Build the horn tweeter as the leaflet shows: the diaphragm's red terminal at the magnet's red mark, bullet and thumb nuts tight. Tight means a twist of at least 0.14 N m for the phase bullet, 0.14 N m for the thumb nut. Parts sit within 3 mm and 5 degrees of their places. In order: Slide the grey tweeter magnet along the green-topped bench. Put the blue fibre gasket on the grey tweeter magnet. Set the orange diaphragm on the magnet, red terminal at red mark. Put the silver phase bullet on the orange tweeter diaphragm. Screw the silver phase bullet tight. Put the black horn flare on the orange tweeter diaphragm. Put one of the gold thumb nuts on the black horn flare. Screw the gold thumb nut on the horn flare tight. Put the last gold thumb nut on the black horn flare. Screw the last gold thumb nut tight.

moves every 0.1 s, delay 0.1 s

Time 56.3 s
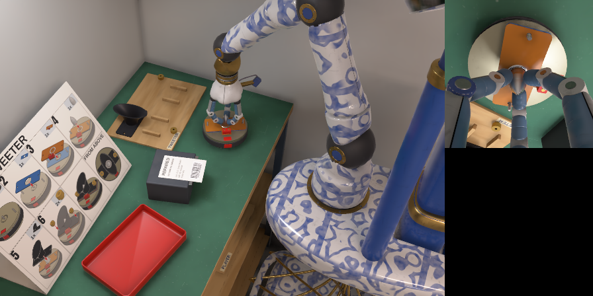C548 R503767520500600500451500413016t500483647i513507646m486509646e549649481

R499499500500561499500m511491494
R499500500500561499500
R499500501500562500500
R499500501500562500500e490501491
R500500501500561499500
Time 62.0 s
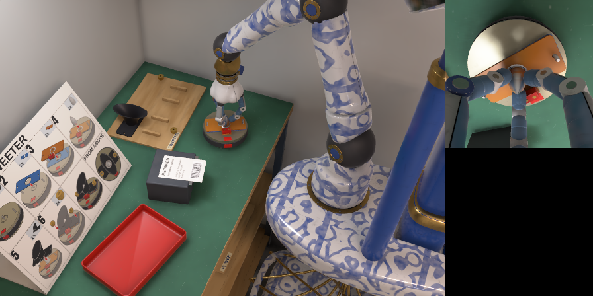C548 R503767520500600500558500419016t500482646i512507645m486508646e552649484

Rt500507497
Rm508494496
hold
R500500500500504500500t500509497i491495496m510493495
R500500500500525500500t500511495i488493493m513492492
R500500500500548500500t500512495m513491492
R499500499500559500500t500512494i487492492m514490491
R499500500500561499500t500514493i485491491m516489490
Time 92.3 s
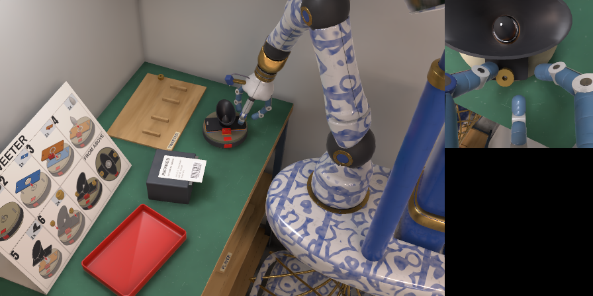C548 R518769526472596498537513592054t500462645i529517647m471517646e551647476

Rt500493500i506504500
Rt500501501
Rt500504502
R502500502
R502501505
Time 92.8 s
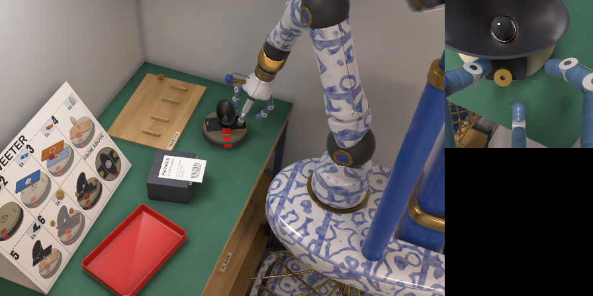C548 R519769527472596498537513592066t500459647i535520647m465520647e551647476

R498501508
R494500511
R495500514
R500500515
R506500514t500504499
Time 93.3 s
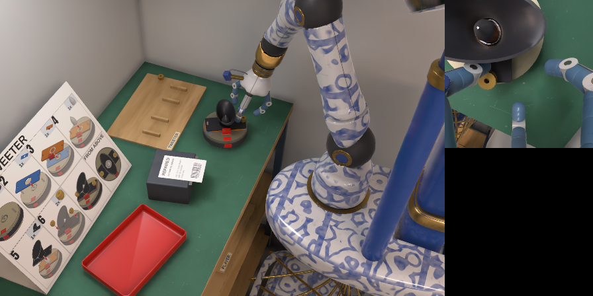C548 R517769532472596498537513592068t500455647i535521647m465520647e548649480

R511500511
R516500505t500507499
R517500498
R515500491
R508500488t500499500
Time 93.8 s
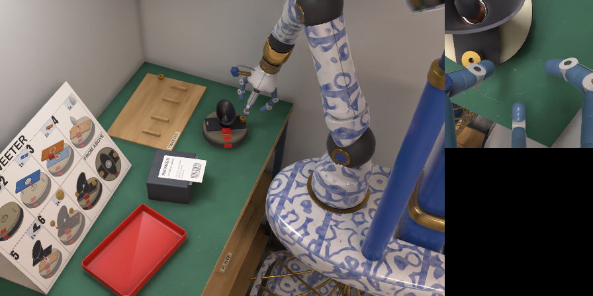C548 R524769534471596498537513592064t500462646i535521647m465520647e550649481

R502500486t500498501
R497500486t500496501
R492500489
R487500491t500493501
R484500497t500492501
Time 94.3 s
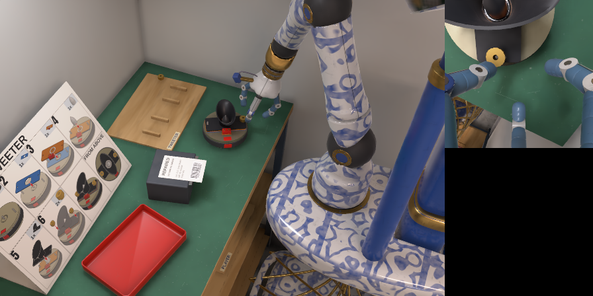C548 R522769527472596498536513592065t500461646i535521647m465520647e552647477

R484500504
R489500510
R494500513t500501500
R500500515t500503500
R505499514
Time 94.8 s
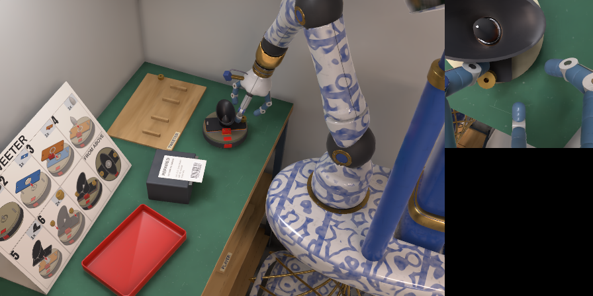C548 R517769532472596497537513592069t500454647i535521647m465520647e548649480

R511499510t500506499
R515500506t500507499
R517501498t500506499
R517501491
R509499488
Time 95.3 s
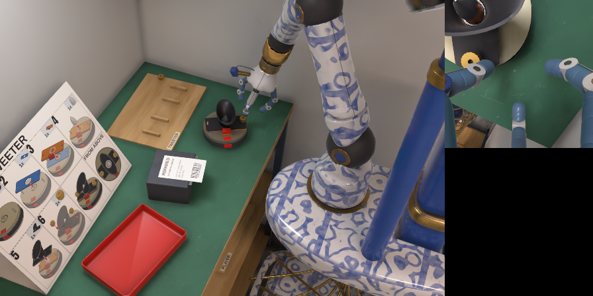C548 R524769534471596498537513592064t500461646i535521647m465520647e550649481

R503499486t500498500
R497500486
R492500488t500495501
R487500492t500493502
R484500498t500493502
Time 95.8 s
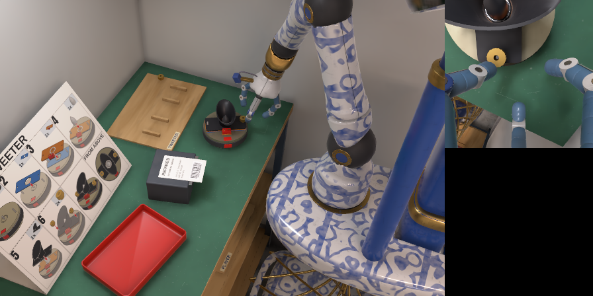C548 R521769527472596498536513592066t500458647i535521647m465520647e552647477

R484500505t500495501
R488501510t500499500
R494500513
R500500514t500502500
R506499513
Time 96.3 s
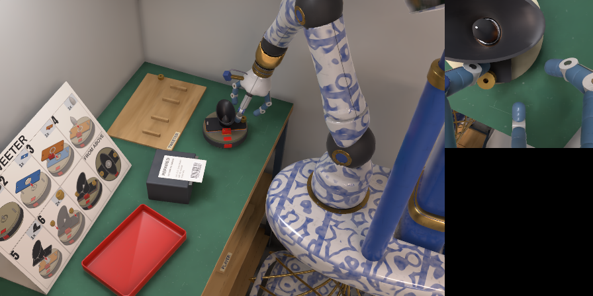C548 R517769533472596497537513592070t500453648i535521647m465520647e548649480

R511500511t500505499
R515500505t500507499
R518500499t500507499
R517500491t500504499
R509500487t500500499
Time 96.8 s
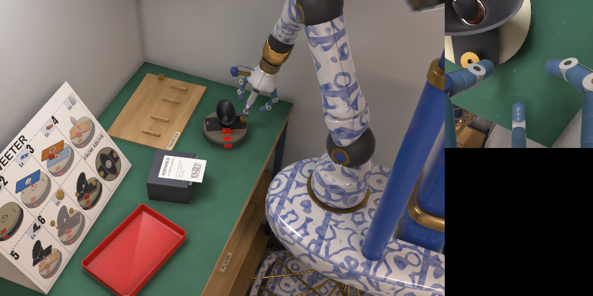C548 R524769533471596498537513592064t500462646i535521647m465520647e551649481

R502500486t500498500
R497500486t500496501
R492500489t500495502
R487500491t500493502
R483500497t500491502
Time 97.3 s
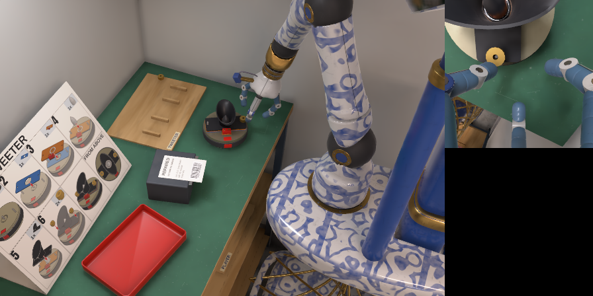C548 R523769528472596498536513592065t500461647i535521647m465520647e553647478

R483500504
R489501510
R494500513t500502500
R500500515t500503499
R506500514t500504499
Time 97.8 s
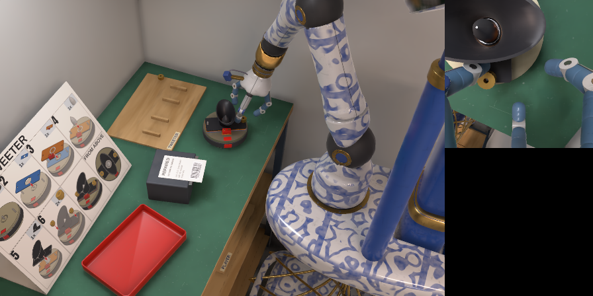C548 R517769532472596497537513592069t500455647i535521647m465520647e548649480

R512500510t500506499
R515500506t500507499
R517500498t500505499
R515500491
R508499488t500499500
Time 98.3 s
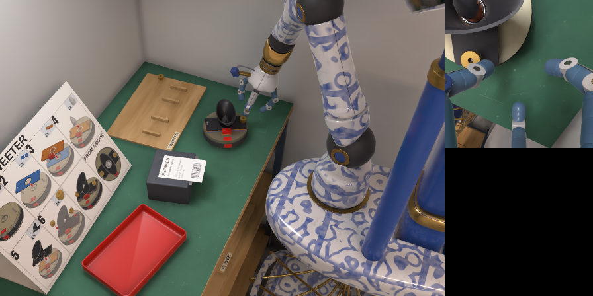C548 R524769534471596498537513592064t500461646i535521647m465520647e551649481

R502500487t500498501
R497500486t500497501
R492500487t500495501
R487500492t500493501
R484500496t500492501
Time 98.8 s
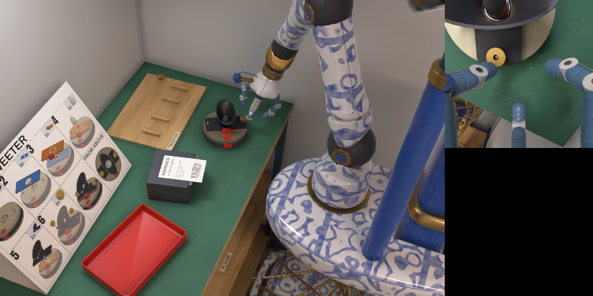C548 R522769527472596498536513592066t500458647i535521647m465520647e553647478

R487500498t500494501
R494500497
R499500497t500501500
Rt500503500
hold
